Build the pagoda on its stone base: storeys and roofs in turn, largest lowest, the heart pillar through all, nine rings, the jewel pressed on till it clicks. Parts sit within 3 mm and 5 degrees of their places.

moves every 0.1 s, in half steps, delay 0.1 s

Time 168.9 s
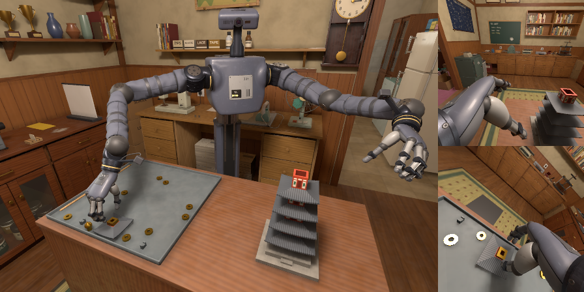C525 R407626391500600500464500407046t515516625i523577626m507577626r490540566l478539559e394546486 L604570374433571478498528596096t515512623i521394624m504394625r487393622l472396602e618555483

R500502500
hold
hold
R500510500
R500520500
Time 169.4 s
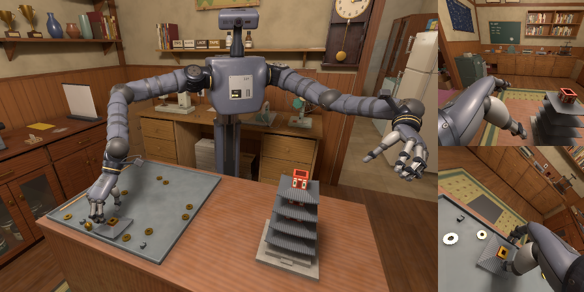C525 R407626391500600500464500407046t515516625i523577626m507577626r490540566l478539559e394547485 L604570374433571478498528596096t515512623i521394624m504394625r487393622l472396602e618555483

R500526502e504500492
R500524500e506502488
R500518498e504506496
R500516502
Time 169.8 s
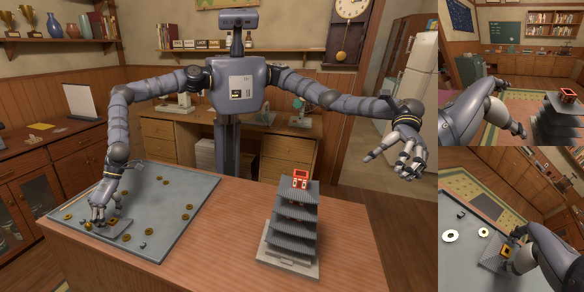C525 R406632391500600500464500407046t515516625i523577626m507577626r490540566l478539559e395548483 L604570374433571478498528596096t515512623i521394624m504394625r487393622l472396602e618554483

hold
hold
hold
Rt500509500i500491500m500491500
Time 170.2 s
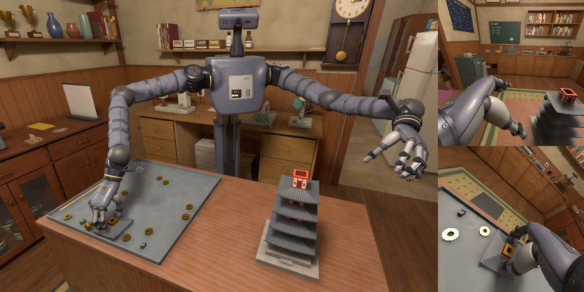C525 R406633391500600500464500407046t515516625i523577626m507577626r490540566l478539559e395548483 L604570374433571478498528596096t515512623i521394624m504394625r487393622l472396602e618554483

Rt500513500i500487500m500487500
R500500500t500512500i500486500m500487500
Rt500510499i500493499m500494499
Rt500501499
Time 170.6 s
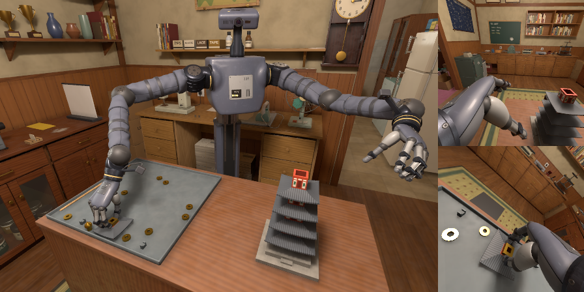C525 R406633391500600500464500407023t514527625i524565626m507565626r490540566l478539559e395548483 L604570374433571478498528596096t515512623i521394624m504394625r487393622l472396602e618554483

Rt501508497i500495498m499496498r500500499l501500499
Rt502515495i499492497m499492497r500500497l501500497
Rt503521494i499490497m499490496
R500490500i498490497r500500497
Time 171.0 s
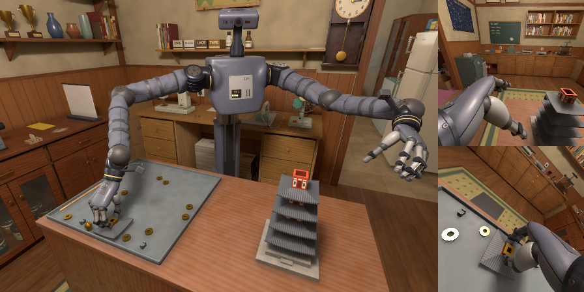C525 R406633391500600500464500407021t515528624i524564625m506564625r490540563l479539557e395549483 L604570374433571478498528596096t515512623i521394624m504394625r487393622l472396602e618554483

R502472500r500500497l500500498
R506450500t502519494l500500498
R516434498r500500497l500501498
R534422494
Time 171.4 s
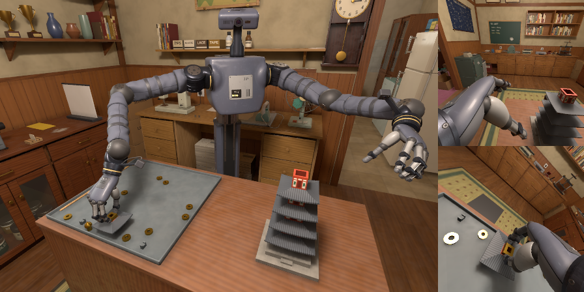C525 R409621390500600500464500407021t515528624i523564625m506564625r490540560l479540554e394545485 L604570374433571478498528596096t515512623i521394624m504394625r487393622l472396602e618554483

R556416492r500500497l500501498
R576414491
R588420487
R596426485r500501498l500501498
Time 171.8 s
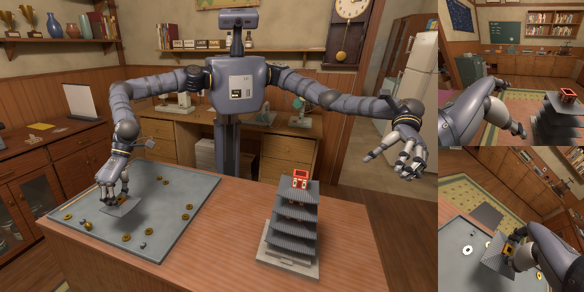C525 R426603388500600499464499407021t515529624i523564625m506564625r490540558l478541553e395544483 L604570374433571478498528596096t515512623i521394624m504394625r487393622l472396602e618554483

R602432485
R606440485e536506444
R608444485t501519494r499502499e546506436
R610448483e554504432
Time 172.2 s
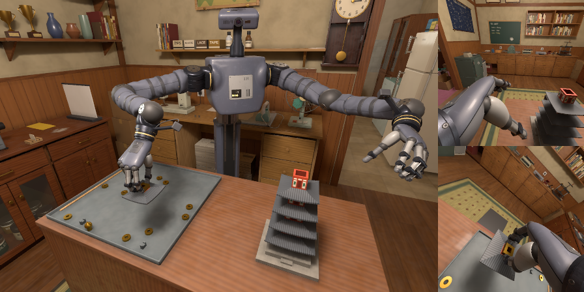C525 R450590385500600500464500407021t515529624i523564625m506564625r490542556l478542551e403546471 L604570374433571478498528596096t515512623i521394624m504394625r487393622l472396602e618554483

R612452483
R612454485
R612456485
R614460483
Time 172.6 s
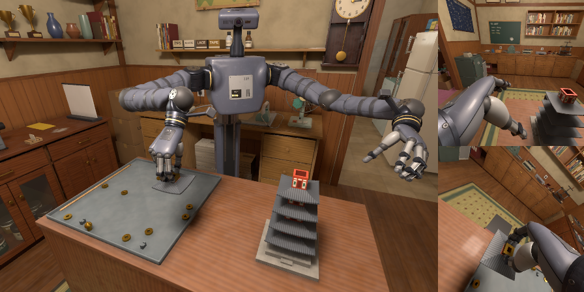C525 R472581382500600500464500407021t514529624i523564625m506564625r490542556l478542551e419546456 L604570374433571478498528596096t515512623i521394624m504394625r487393622l472396602e618554483

R614462483e590486441
R616462483e594478447
R616464485
R616466485
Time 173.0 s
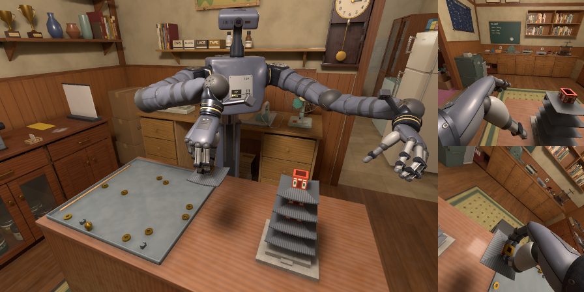C525 R498573378500600500464500407021t514529624i523564625m506564625r490542556l478542551e440543444 L604570374433571478498528596096t515512623i521394624m504394625r487393622l472396602e618555483

R616468483
R618470483498502500500
R618474485
R616476485e618468497
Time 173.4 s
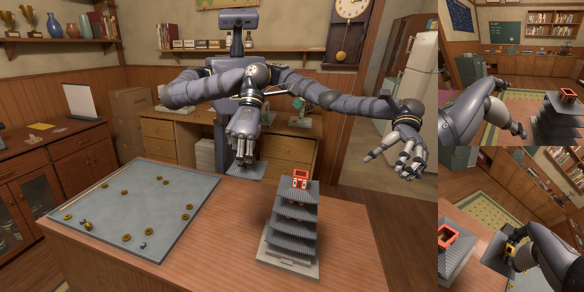C525 R527566374500600500463500407021t514529624i523564625m506564625r490542556l478542551e466538439 L604570374433571478498528596096t515512623i521394624m504394625r487393622l472396602e618555483

R610478485e618464509
R598484487
R582492489
R560498490
